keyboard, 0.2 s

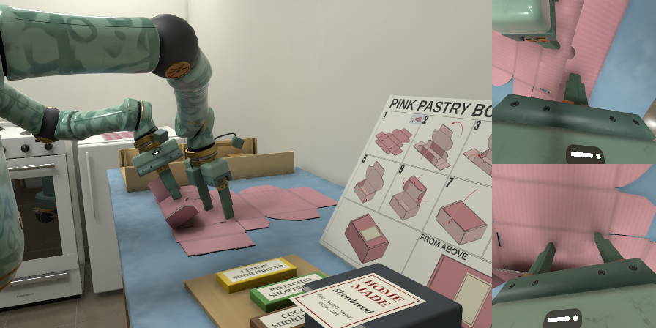R -75 300 980, 18 97 14, 60 0 -80, 75. L -179 279 1039, 41 90 -13, -86 34 -38, 0. Base. Camera 317, -1 20 98, 100 4 0

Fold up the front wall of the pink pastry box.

-
